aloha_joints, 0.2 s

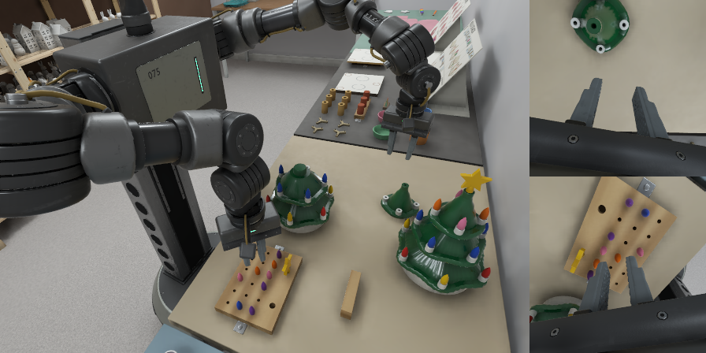R joints 111 31 -117 116 -68 9 33, 477 -225 945, 0 1 -100, -66 -75 0, 21. L joints 108 14 -130 63 -65 31 -135, 657 242 961, 1 1 -100, -100 9 0, 38. Torso joints 719. Base. Camera 723 -514 1460, -44 64 -63, 86 51 -8
[1.891, 0.241, -2.273, 1.104, -1.137, 0.543, -2.358, 0.35, 1.929, 0.543, -2.037, 2.016, -1.187, 0.163, 0.582, 0.19, 0.719, 0.000, 0.000, 0.000]

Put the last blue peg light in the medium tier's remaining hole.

[1.888, 0.241, -2.273, 1.104, -1.136, 0.541, -2.358, 0.35, 1.887, 0.632, -2.117, 2.023, -1.144, 0.077, 0.469, 0.19, 0.720, 0.000, 0.000, 0.000]
